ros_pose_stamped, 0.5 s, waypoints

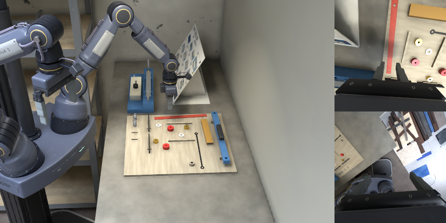R 380 -230 520, 0 0 -100, 0 -100 0, 110. L 349 517 86, 0 0 -100, 54 -84 0, 32. Base. Camera 1055 -919 1138, -37 74 -56, 89 45 0
right_pose: {position: {x: 0.3800, y: -0.2302, z: 0.5205}, orientation: {x: 1.000, y: 0.000, z: -0.001, w: 0.000}}
right_gripper: {position: 0.1100}
left_pose: {position: {x: 0.3488, y: 0.5172, z: 0.0856}, orientation: {x: -0.959, y: -0.283, z: -0.002, w: 0.001}}
left_gripper: {position: 0.0315}
base: {forward: 0.0000, left: 0.0000, turn_left: 0.000}

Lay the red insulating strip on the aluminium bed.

right_pose: {position: {x: 0.3805, y: -0.2302, z: 0.5203}, orientation: {x: 1.000, y: 0.000, z: 0.000, w: 0.000}}
left_pose: {position: {x: 0.3574, y: 0.5243, z: 0.0203}, orientation: {x: -0.959, y: -0.285, z: -0.002, w: 0.000}}
base: {forward: 0.0001, left: 0.0001, turn_left: 0.000}
